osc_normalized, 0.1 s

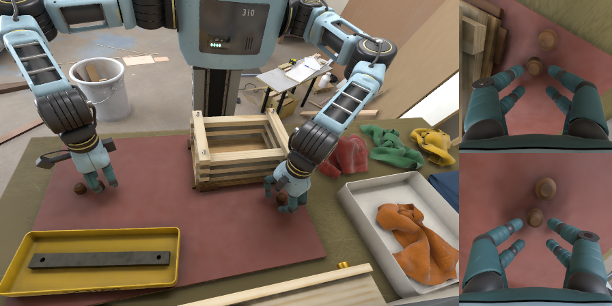R 436 -368 46, 0 0 -100, -92 -38 0, 34, tips 18 -26 130, 19 25 131, -19 25 130, -19 -25 130. L 543 83 46, 0 0 -100, 90 43 0, 34, tips 19 25 131, 19 -25 131, -19 -25 131, -19 25 131. Base. Camera 790 -162 551, -62 20 -76, 17 98 12

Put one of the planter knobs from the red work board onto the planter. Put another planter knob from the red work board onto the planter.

[0.003, 0.001, -0.019, 0.000, 0.000, 0.000, 0.51, 0.000, 0.042, -0.005, 0.000, -0.054, -0.012, 0.000, -0.061, -0.012, 0.000, 0.060, -0.012, -0.003, 0.000, -0.019, 0.000, 0.000, 0.000, 0.37, 0.000, 0.000, 0.000, 0.000, -0.008, -0.001, 0.000, -0.002, -0.007, 0.000, 0.007, -0.001, 0.000, 0.000, 0.000]
